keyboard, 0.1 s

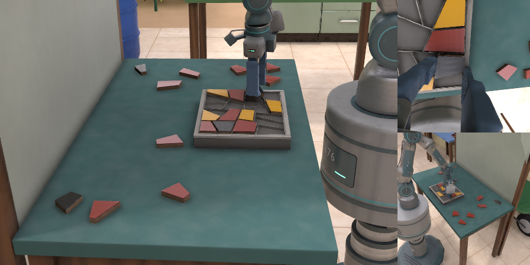R 151 538 1369, 7 98 17, 33 -18 93, 54. Base. Camera 604, -1 45 89, 100 2 0

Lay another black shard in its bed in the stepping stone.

> f2 x5
